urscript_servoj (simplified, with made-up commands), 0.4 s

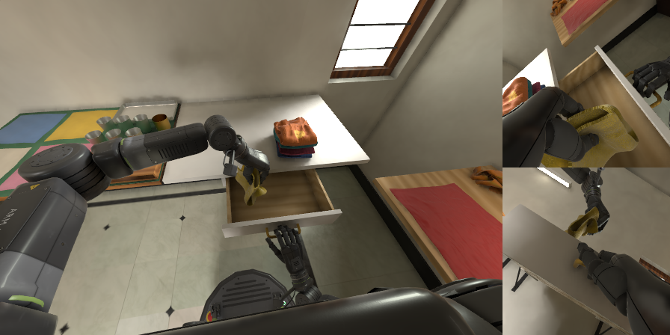R joints -13 32 -54 84 -129 -70 146, 288 -143 711, 91 20 -35, 34 8 94, 0, tips 64 95 80, 23 80 105, 5 84 111, -13 78 106, -32 69 91. L joints 82 18 -87 95 89 -58 -16, 410 -73 916, 0 7 -100, 0 100 7, 7, tips 17 -34 124, 22 -57 127, 5 -55 128, -13 -48 123, -28 -49 110. Torso joints 294. Base. Head -8 48. Camera 88 -12 1381, 63 -9 -77, -14 -99 1
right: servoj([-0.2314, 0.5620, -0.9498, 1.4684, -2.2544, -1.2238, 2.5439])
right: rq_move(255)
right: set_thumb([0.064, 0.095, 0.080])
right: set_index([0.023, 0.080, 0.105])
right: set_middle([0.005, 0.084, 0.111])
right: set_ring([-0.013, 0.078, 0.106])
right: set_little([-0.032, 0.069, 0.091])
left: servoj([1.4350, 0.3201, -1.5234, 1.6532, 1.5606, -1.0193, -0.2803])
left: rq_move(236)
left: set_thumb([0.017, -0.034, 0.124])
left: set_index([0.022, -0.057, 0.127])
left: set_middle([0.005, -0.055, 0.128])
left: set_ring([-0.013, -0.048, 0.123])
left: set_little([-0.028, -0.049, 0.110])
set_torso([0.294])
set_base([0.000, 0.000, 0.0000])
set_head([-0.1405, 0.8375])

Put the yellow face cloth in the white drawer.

right: servoj([-0.2335, 0.5574, -0.9495, 1.4619, -2.2544, -1.2347, 2.5477])
right: set_little([-0.033, 0.067, 0.090])
left: servoj([1.3865, 0.2771, -1.5589, 1.5935, 1.5104, -0.9929, -0.2963])
left: rq_move(255)
left: set_thumb([0.022, -0.078, 0.099])
left: set_index([0.018, -0.027, 0.113])
left: set_middle([0.005, -0.037, 0.118])
left: set_ring([-0.013, -0.047, 0.121])
left: set_little([-0.028, -0.050, 0.110])
set_base([0.000, 0.000, -0.0001])
